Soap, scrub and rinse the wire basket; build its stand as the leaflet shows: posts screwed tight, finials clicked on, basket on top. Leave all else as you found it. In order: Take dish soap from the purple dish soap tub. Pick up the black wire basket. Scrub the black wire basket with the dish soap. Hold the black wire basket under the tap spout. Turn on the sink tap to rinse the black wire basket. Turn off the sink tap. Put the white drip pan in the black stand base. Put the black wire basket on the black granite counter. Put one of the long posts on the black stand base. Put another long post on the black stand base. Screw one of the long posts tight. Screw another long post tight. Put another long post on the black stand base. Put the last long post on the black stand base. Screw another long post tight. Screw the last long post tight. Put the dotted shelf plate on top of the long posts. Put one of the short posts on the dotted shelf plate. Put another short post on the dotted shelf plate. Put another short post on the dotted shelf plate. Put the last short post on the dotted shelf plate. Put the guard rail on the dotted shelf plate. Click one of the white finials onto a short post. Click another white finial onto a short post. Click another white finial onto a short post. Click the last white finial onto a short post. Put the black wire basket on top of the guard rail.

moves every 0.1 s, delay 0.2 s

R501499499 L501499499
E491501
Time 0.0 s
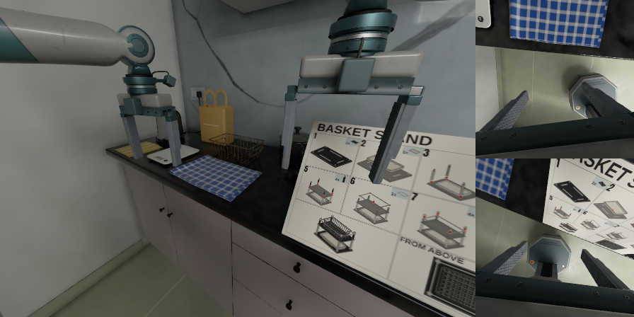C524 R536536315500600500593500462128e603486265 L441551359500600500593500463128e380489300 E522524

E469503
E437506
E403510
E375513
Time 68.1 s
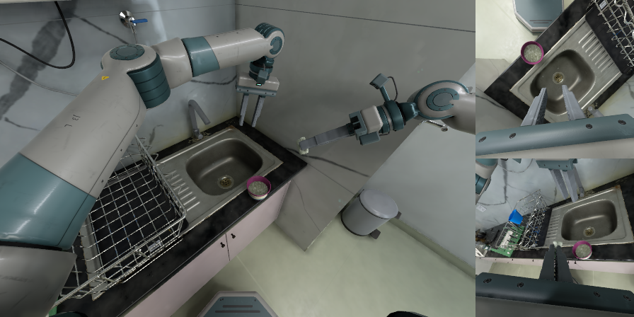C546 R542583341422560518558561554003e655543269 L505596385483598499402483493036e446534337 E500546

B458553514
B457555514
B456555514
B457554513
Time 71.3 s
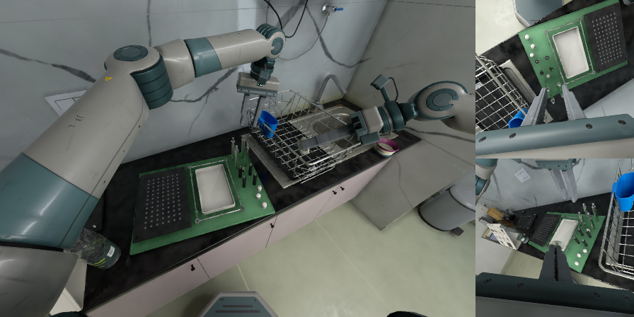C546 R544583342422560518558561554003e658544270 L507596386483599499402483493036e449534339 E500546

B496509502
B492518503
B488528505
B483538508
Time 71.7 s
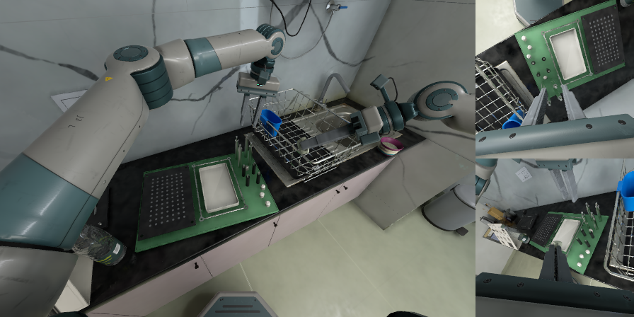C546 R543584341421559517558562554003e654543268 L506596385482598498402482493036e445534337 E500546

B479547510
B477553511
B475557512
B473561512
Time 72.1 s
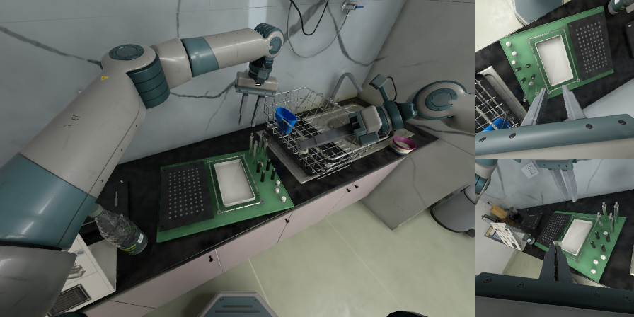C546 R543583341422560517558561554003e656543269 L505596386483599499402483493036e447534338 E500546

B471564513
B471564514
B472563514
B473561513
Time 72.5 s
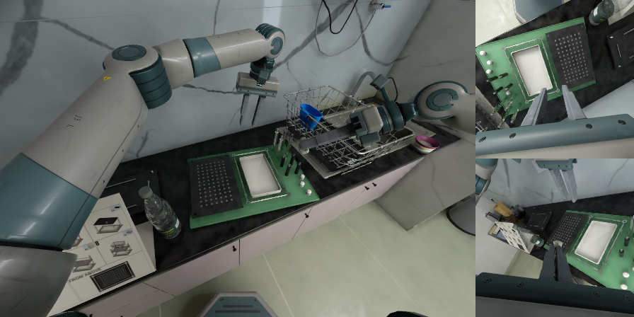C546 R543583341421559517558561554003e656543269 L506596386483598499402482493036e447534338 E500546

B475557511
B477551510
B481544509
B484536508
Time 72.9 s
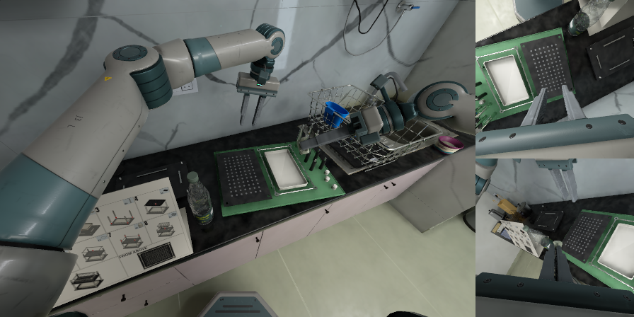C546 R544583341422560518558561554003e657544269 L507596386483599499402483493036e449534338 E500546

B488527506
B492517504
B497508502
B498506501
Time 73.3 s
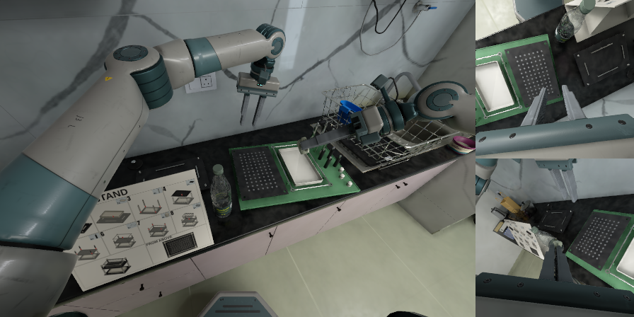C546 R544583341422560518558561554003e658544270 L507596386483599499402483493036e449534338 E500546

B496513502
B493524504
B490535507
B487544509
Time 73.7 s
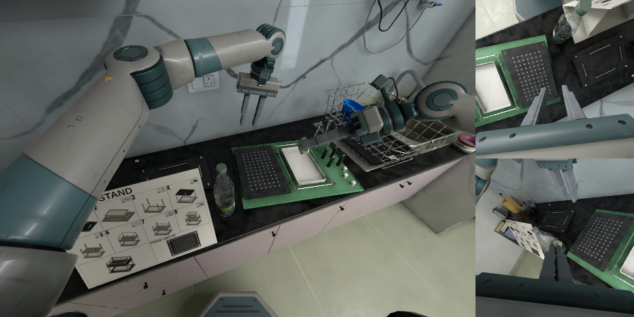C546 R542584341421559517557562554003e653543268 L505596385482598498402482493036e444534337 E500546

B485552510
B483558511
B481563512
B480566513
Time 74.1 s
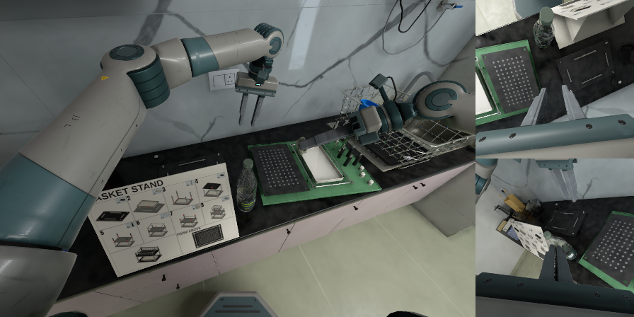C546 R543583341422560517558561554003e656543269 L506596386483599499402483493036e447534338 E500546

B480567514
B480567514
B480566513
B481563512
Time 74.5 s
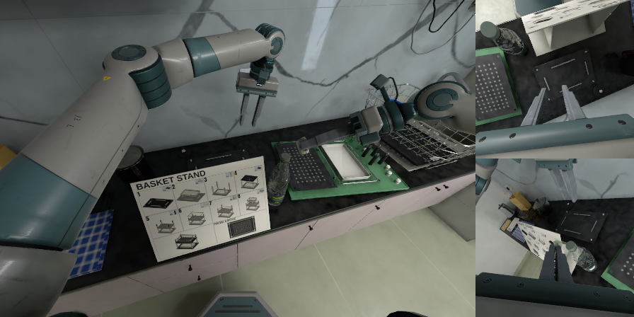C546 R543583341422559517558561554003e656543269 L506596386483598499402483493036e447534338 E500546

B483557512
B485550510
B487543508
B490534507
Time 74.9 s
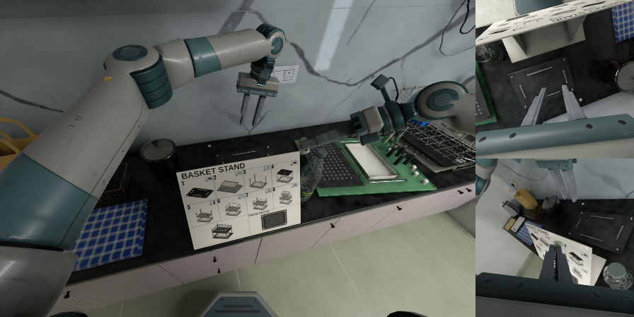C546 R544583341422560518558561554003e658544269 L507596386483599499402483493036e449534338 E500546

B493524505
B496513503
B498507501
B499509502
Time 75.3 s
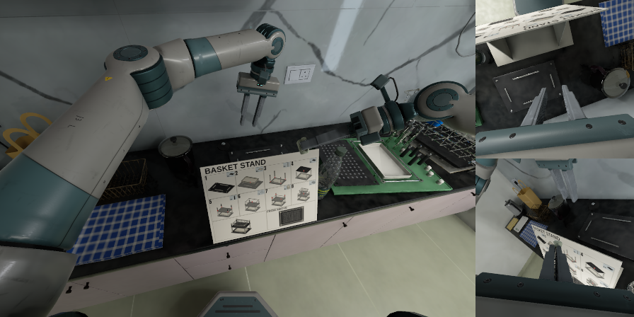C546 R544583341422560518558561554003e658544269 L507596386483599499402483493036e449534338 E500546

B497518503
B495529506
B493539508
B492549510
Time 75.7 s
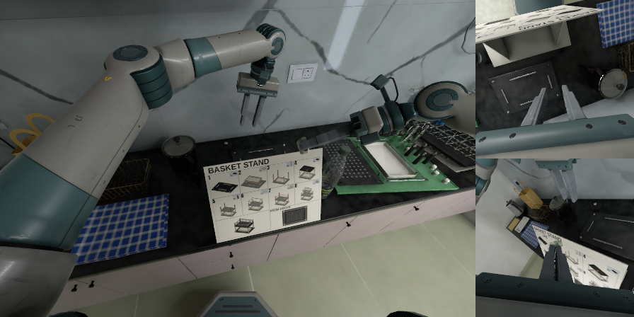C546 R542584341421559517558561554003e653543269 L505596386482598499402482493036e444534337 E500546

B491556511
B490562512
B489565513
B488568514
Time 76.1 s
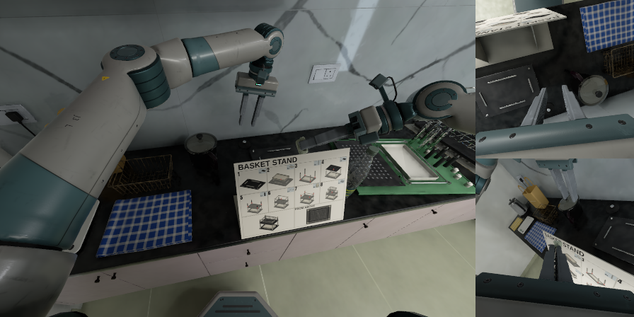C546 R543583341422560517558561554003e656543269 L506596386483598499402483493036e447534338 E500546

B488569514
B488569514
B489567514
B490562513
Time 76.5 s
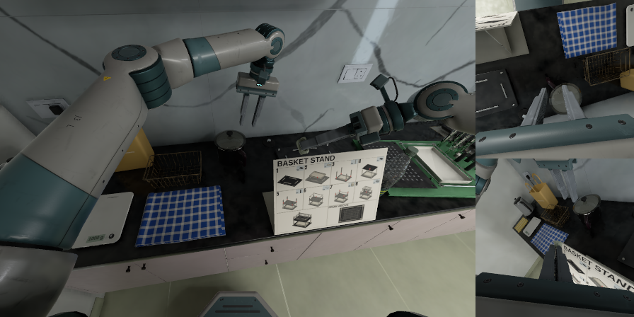C546 R543583341422559517558561554003e656543269 L506596386483598499402483493036e447534338 E500546

B491556511
B492549510
B493540509
B495530507
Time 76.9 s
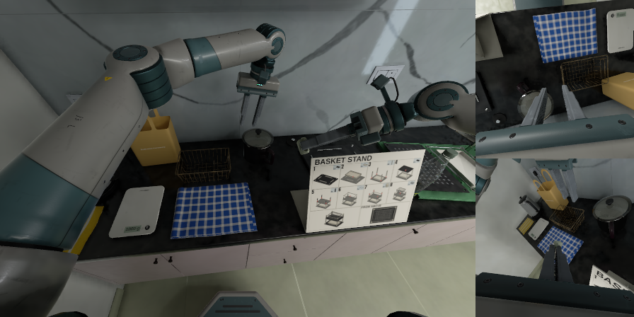C546 R544583341422560517558561554003e657544269 L507596386483599499402483493036e449534338 E500546

B496520504
B498510502
hold
hold
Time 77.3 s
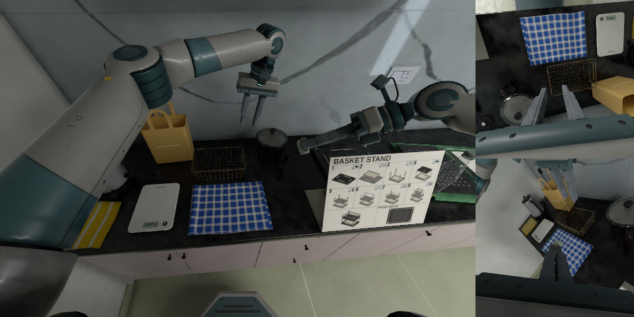C546 R544583341422560518558561554003e658544269 L507596386483599499402483493036e449534338 E500546

hold
hold
hold
hold
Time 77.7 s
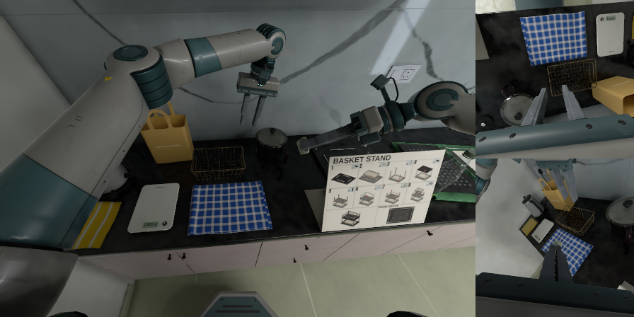C546 R543584341421559517558561554003e656544269 L506596386482598499402482493036e447534338 E500546

hold
hold
L500513499
L499528499
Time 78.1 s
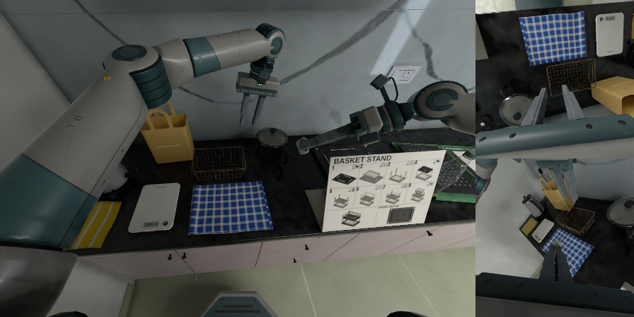C546 R543583341422559517558561554003e656543269 L506596386483598499402483493036e448534338 E500546

L498546499
L498556500
L498562500e502536503
L499565500e504538502
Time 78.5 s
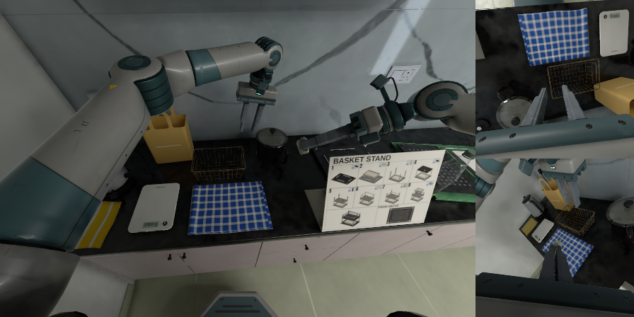C546 R543583341422559518558561554003e656543269 L506608386482598498402482493036e447542339 E500546

L499565499e506538501
L499563499e505538499
L499553499e505533498
L499541499e506526498
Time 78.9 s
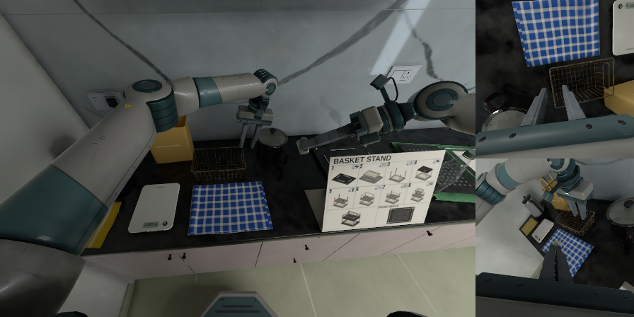C546 R543583341422559518558561554003e656543269 L506630386482598498402482493036e447554339 E500546

L500525499
hold
L499503499
hold
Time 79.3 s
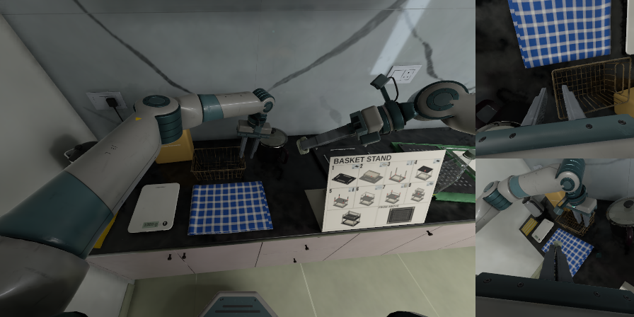C546 R543583341421559517558561554003e656543269 L506641386483598498402482493036e448560339 E500546

hold
hold
L496511499
L494524499
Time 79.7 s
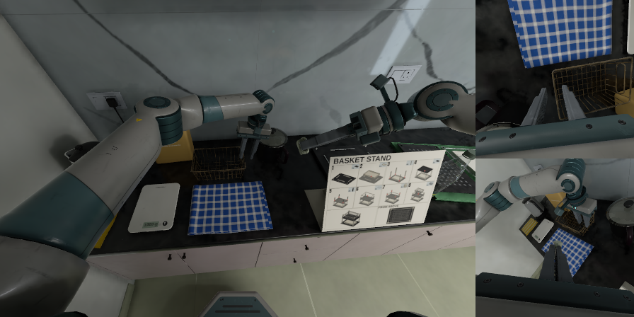C546 R543583341421559517558561554003e656543269 L506641386483598499402483493036e448560339 E500546

L492536498
R498499499 L491539498
L491541498
L492540498e504523496
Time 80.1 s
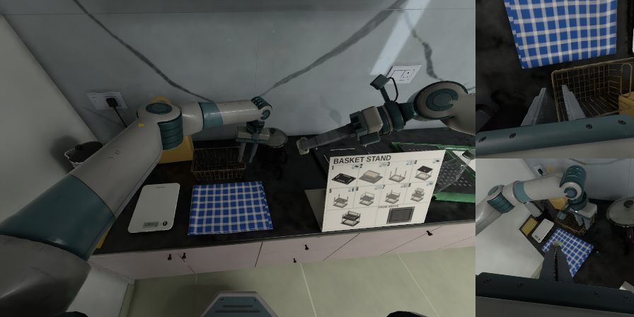C546 R543583341422559517558561554003e656543269 L504651386483598498402483493036e448566338 E500546

L493537498
L494531499
L495520499
L497510499
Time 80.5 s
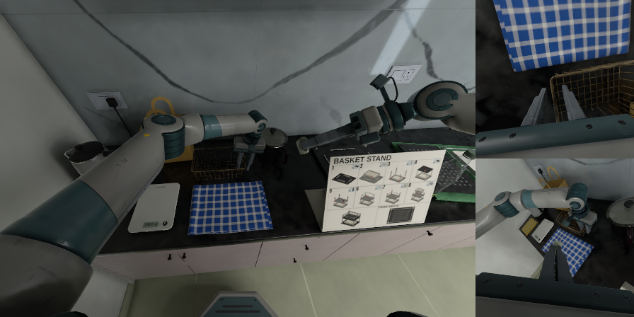C546 R543583341422559517558561554003e656543269 L502663386483598498402482493036e448573337 E500546

hold
hold
hold
L499499499500500500464
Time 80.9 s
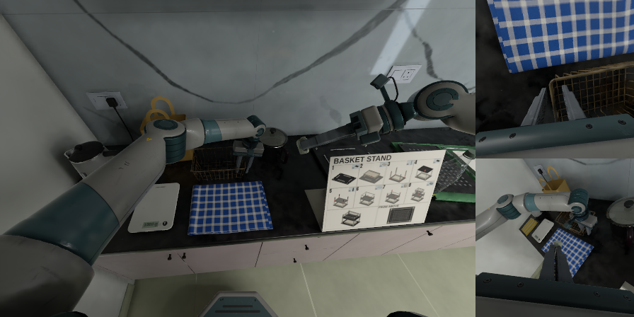C546 R543583341421559517558561554003e656543269 L501666386483598499402483493036e448575337 E500546

hold
hold
hold
hold
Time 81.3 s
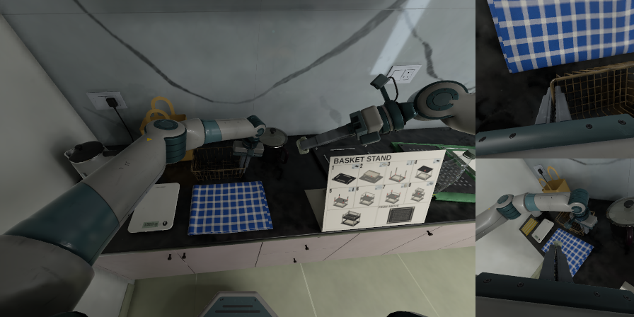C546 R543583341421559517558561554003e656543269 L502666386483598499402483493005e448575337 E500546

hold
hold
hold
L499497498
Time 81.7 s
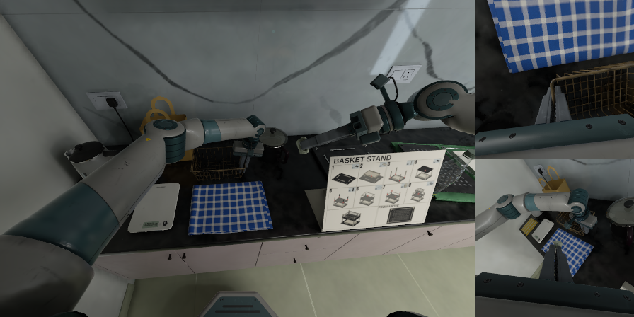C546 R543583341421559517558561554003e656543269 L502666386483599499402483493005e448575337 E500546

L499490498
L499482498
L498477499
R500498500 L498477498500499500500
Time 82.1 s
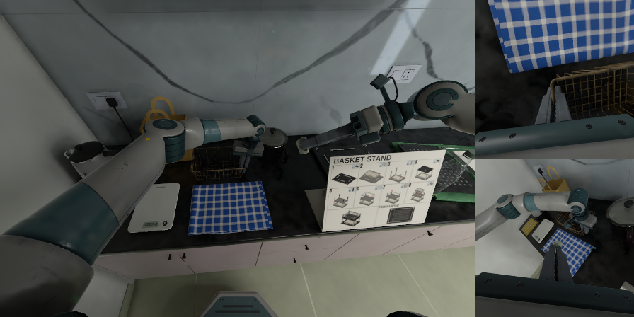C546 R543583341421559517558561554003e656543269 L502664386483599499402483493005e447574337 E500546

R504493508 L497481496500494501500
R509488518 L495484495500489501500
R512485524 L494487492500483501500
R512485524 L493487490500479501500
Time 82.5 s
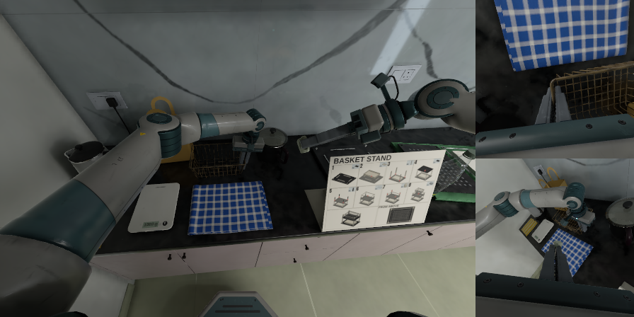C546 R545582344421559517558561554003e656543270 L501658386483599498402483487005e445571338 E500546

R508490516 L493486488500476501500e493493501
L493485488500476501500e492492501
R501497501 L492484488500475501500e489492500
L492484488500476500500e489494501
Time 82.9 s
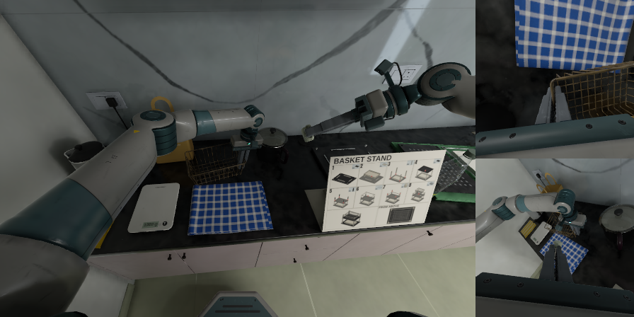C546 R548578350421559517558561554003e655542272 L499654382484599494409483463005e441568338 E500546

L492485488500475500500e489495501
L492486489499476501500
L493486489499476501500
L493485489499476501500
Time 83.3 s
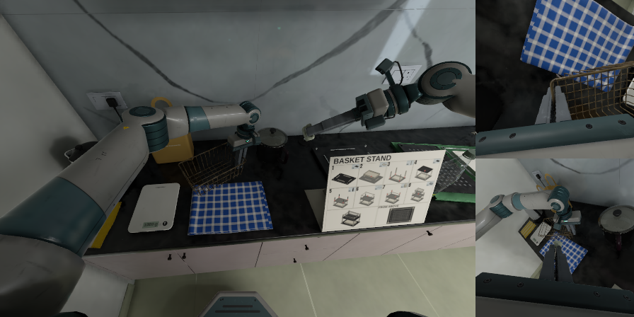C546 R548578350421559517558561554003e655542272 L497650379487599490423484438005e436566339 E500546

L493485488500475501500
L493485488500475500500
L493485488499476500500
L493485489499476500500e486495499
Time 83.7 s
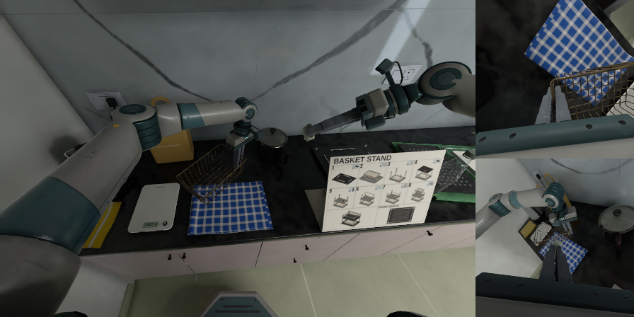C546 R548578350421559517558561554003e655542272 L495645376490599487444483419005e431565339 E500546

L493485489499476500500e488493500
L493484489499476500500
L493485489499476501500
L493485489499476501500
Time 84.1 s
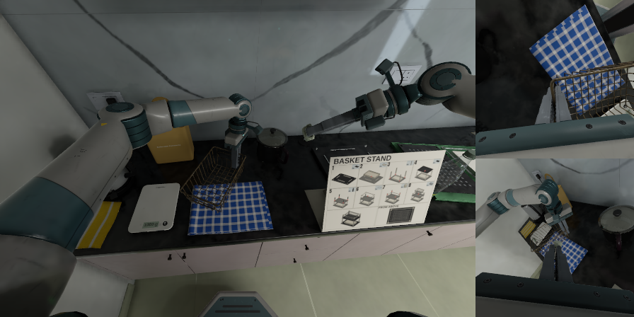C546 R548579350421559517558561554003e655543272 L493641373495599484468484407005e424563339 E500546

L493485488498475501500
L492485488497475501500
L493485488496476502500
L492485488496476502500e490492499
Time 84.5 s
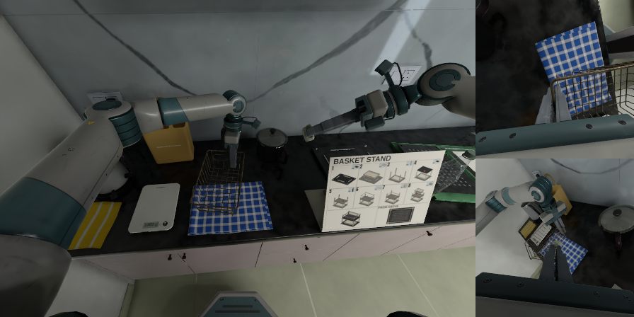C546 R548579350421559517558561554003e655543272 L492637369499598483496483402005e419562338 E500546

L493484488495476503500
L492484488495476503500
L493484488493477503500
L493484487493477503500
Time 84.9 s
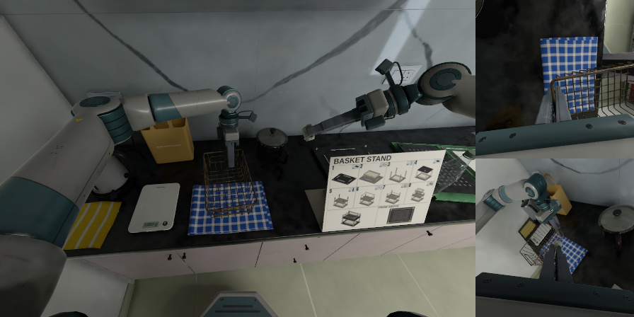C546 R548578350421559518558561554003e655542272 L489632366502598479524479405005e414559338 E500546

L493484487492477504500
L492484487491477504500
L492484487490478504500
L493484487489478504500
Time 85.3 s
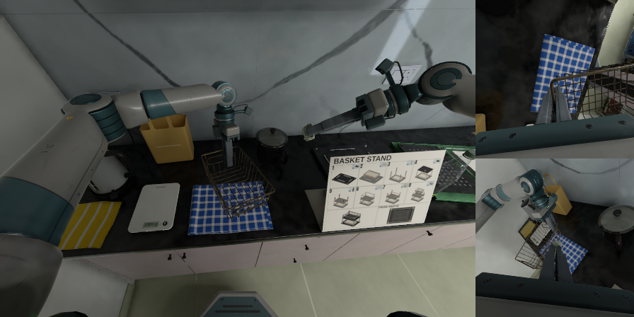C546 R548578350421559517558561554003e655542272 L487627362504596472549473417005e411557337 E500546

L493484487489479504500
L493484487488479504500
L493484487488479504500e495497499
L493484486487479504500e493497498
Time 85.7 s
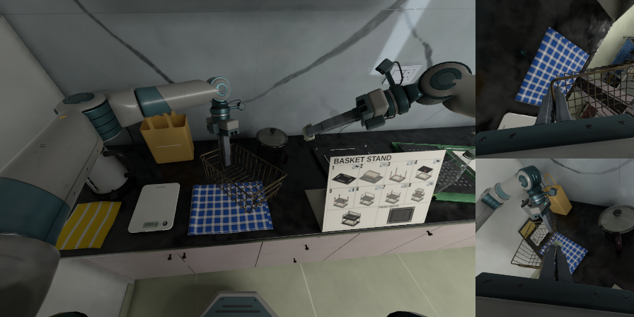C546 R548578350421559517558561554003e655542272 L485622358508592462569468436005e409557336 E500546

L494484486487479505500e494498498
L494484487487480504500e493499498
L494484487487480504500
L494484488487479504500
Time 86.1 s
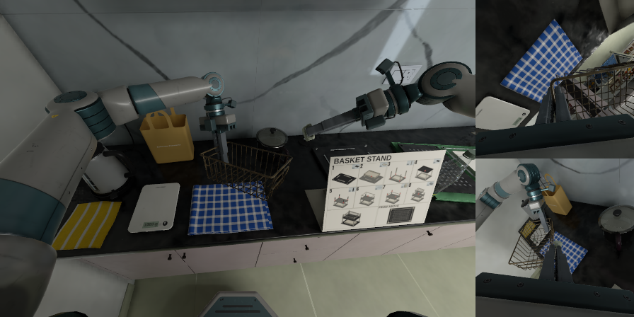C546 R548578350421559517558561554003e655543272 L484617354513587452584465459005e406556335 E500546

L494483488486479504500
L495483488487479504500
L494484488487480504500
L495484488487480504500
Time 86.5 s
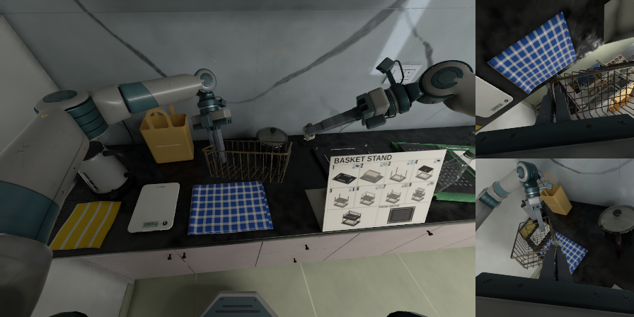C546 R548578350421559518558561554003e655542272 L482612351521580444593466486005e401554334 E500546

L495484488487480503500
L495484489487480503500e481498492
Re499496503 L496486490489482503500e482499494
L496488492491486502500e488499495
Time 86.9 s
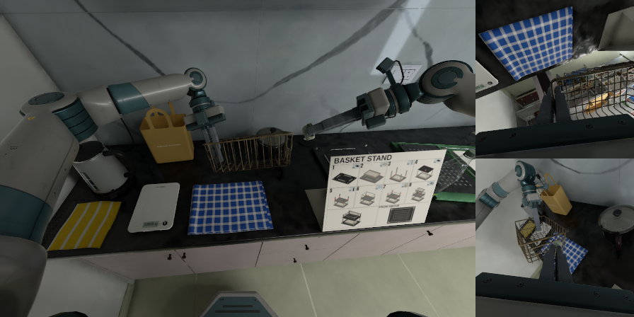C546 R549578350421559517558561554003e655542272 L481607347531573440595470513005e395554332 E500546

L497492494494491501500
hold
L499498498499499499500
hold
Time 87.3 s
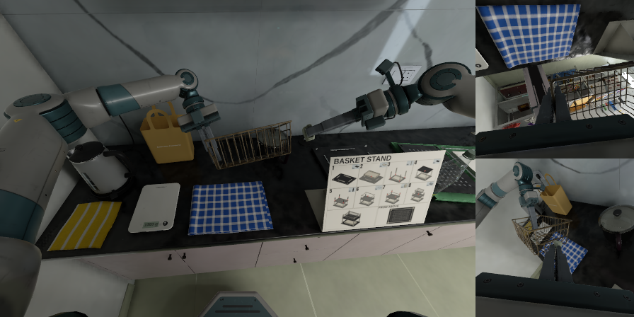C546 R549578350421559517558561554003e655542272 L480605346537569438593475528005e391554330 E500546

hold
hold
hold
hold
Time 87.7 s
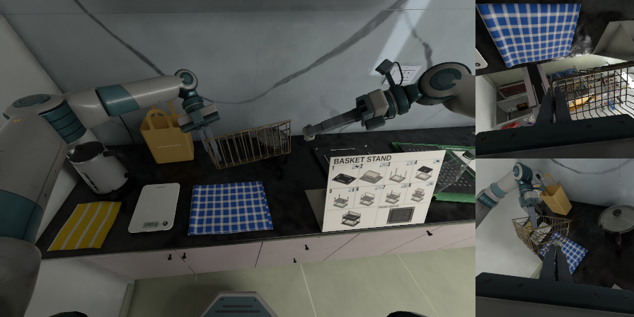C546 R549578350421559517558561554003e655542272 L480605346537569438593475528005e391555330 E500546

hold
R498498499
hold
hold
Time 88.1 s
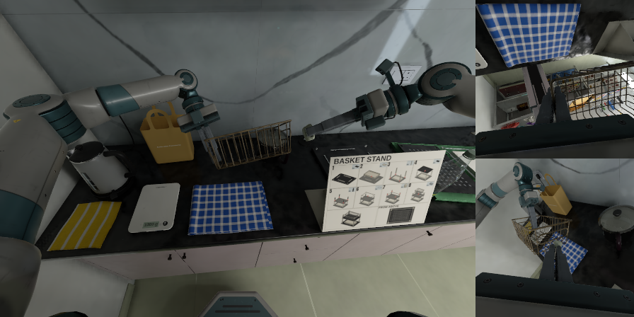C546 R549578350421559517558561554003e655542272 L480605346537569438593475528005e391555330 E500546

R480513504500500499500
R464526509500499499500
R460535513
R469535513 L498499500500500498500
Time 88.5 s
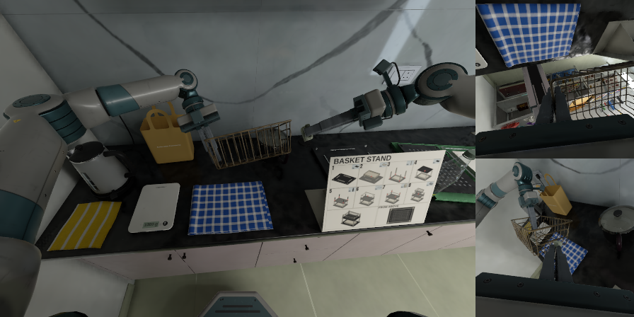C546 R544582352422560517558561554003e653542277 L480605346537569438593475527005e391555330 E500546

R483533502
R492528490e498506504 L500498498
R496512491e499501502
R497496499
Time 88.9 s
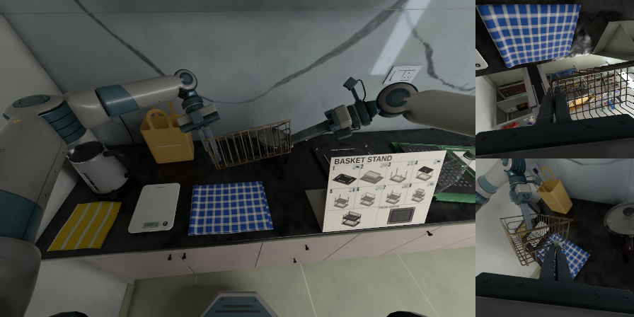C546 R537592354422560517558561554003e651545282 L479606345536569438593476527005e392554329 E500546

R495483509
R494481513
R494490504
R496502492
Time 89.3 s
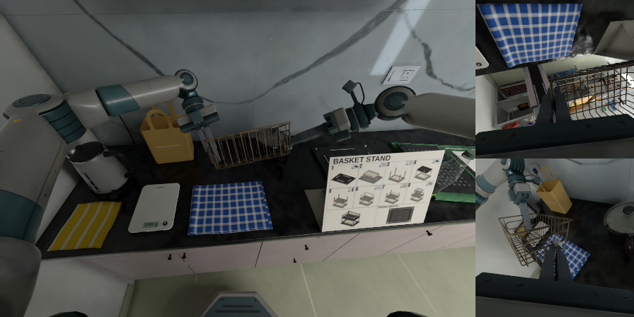C546 R536591356422560517558560554003e649543285 L480605346539569439592474528005e390555330 E500546

R499512481
R500515477
R499505487
R497493499
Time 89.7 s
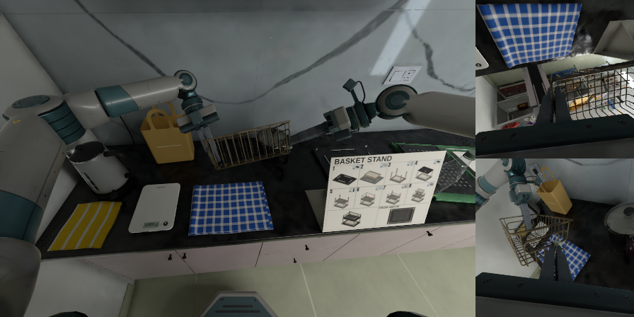C546 R537592353422560518558560554003e651544282 L479606345536569437593475526006e392555330 E500546

R495482510499499499500
R494479513
R495489503
R497501491e500498499
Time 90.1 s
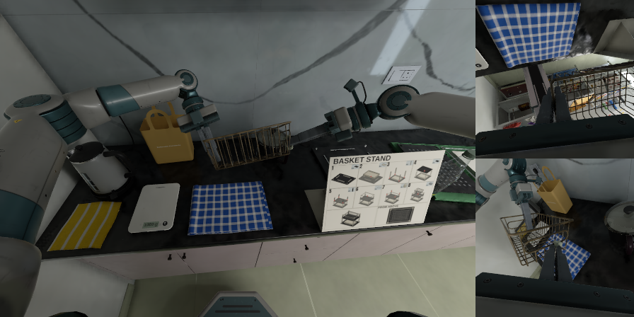C546 R536589354422561517559560554003e650543284 L480605346539569438592472527005e391555329 E500546

R499511480
R500514478
R499505487
R497493499
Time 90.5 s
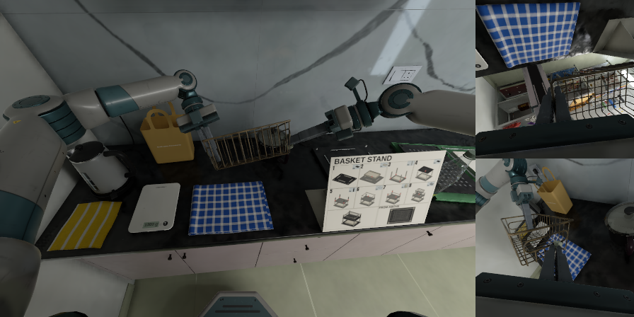C546 R536591351422560518559560554003e651543281 L479605345536569437593474524006e392555330 E500546

R495482510
R494479512
R495488503
R498500490
